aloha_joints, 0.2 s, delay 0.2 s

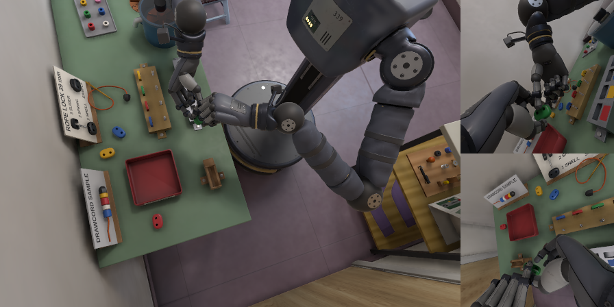R joints 59 32 -52 112 -116 74 -49, 529 20 142, 0 93 -37, 62 -29 -73, 11, tips 15 28 124, 15 65 125, 7 43 74, -10 41 66, -22 39 60. L joints 45 42 -49 129 29 -48 17, 528 41 144, 60 -26 -75, -42 70 -57, 11, tips 15 -28 124, 15 -64 126, 7 -44 64, -10 -42 57, -22 -41 52. Torso joints 636. Base. Camera 708 272 812, -28 -16 -95, -82 55 15
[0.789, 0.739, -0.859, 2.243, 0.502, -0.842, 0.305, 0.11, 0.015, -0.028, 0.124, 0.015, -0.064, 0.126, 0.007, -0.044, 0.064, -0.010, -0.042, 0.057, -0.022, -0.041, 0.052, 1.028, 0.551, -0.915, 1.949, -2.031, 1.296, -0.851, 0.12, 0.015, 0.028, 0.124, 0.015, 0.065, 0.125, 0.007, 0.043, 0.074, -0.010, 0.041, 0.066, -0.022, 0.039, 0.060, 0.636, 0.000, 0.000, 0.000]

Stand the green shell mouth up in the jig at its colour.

[0.789, 0.739, -0.859, 2.243, 0.502, -0.842, 0.305, 0.00, 0.016, -0.036, 0.123, 0.016, -0.056, 0.124, 0.007, -0.044, 0.064, -0.011, -0.042, 0.057, -0.021, -0.040, 0.053, 1.028, 0.546, -0.918, 1.948, -2.038, 1.295, -0.846, 0.05, 0.015, 0.033, 0.124, 0.015, 0.062, 0.125, 0.007, 0.043, 0.074, -0.010, 0.041, 0.066, -0.022, 0.039, 0.059, 0.637, 0.000, 0.000, 0.000]
